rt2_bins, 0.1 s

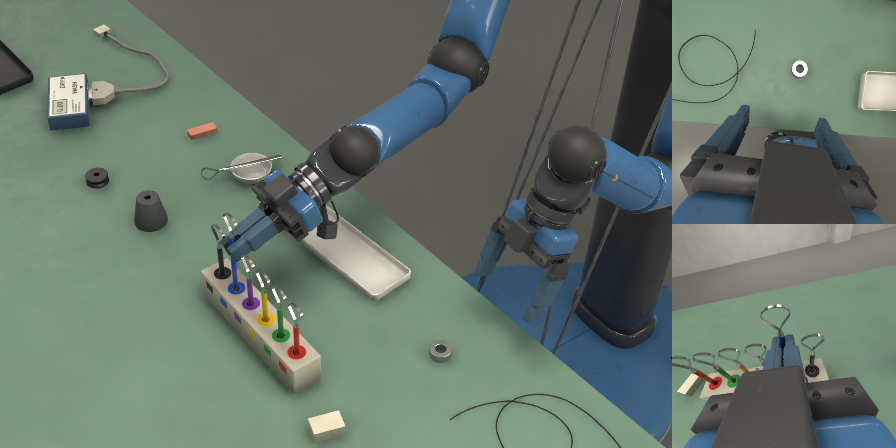R 759 -6 133, 95 6 -30, 6 -100 0, 7. L 464 248 97, 39 0 -92, 0 -100 0, 94. Camera 1256 1006 1227, -40 -61 -68, -83 55 0

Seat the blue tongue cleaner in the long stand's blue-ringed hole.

0 128 128 127 128 128 128 255 128 128 128 128 128 128 0
